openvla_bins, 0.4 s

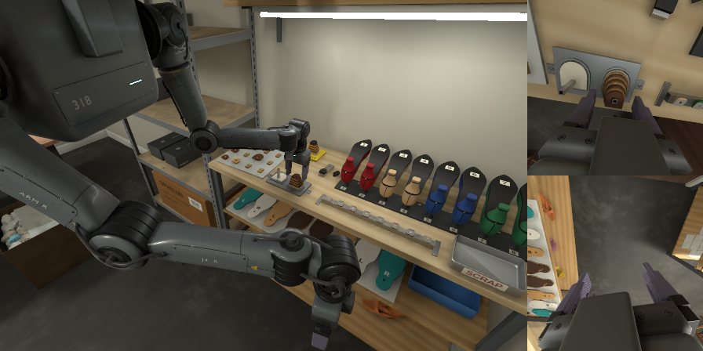R 132 314 552, 4 81 59, -36 56 -75, 94. L 138 -4 1055, 4 81 59, 79 33 -51, 66. Base. Camera 699, -4 -81 -59

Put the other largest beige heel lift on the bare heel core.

128 128 128 128 128 128 255 118 107 131 128 128 128 178 128 128 128
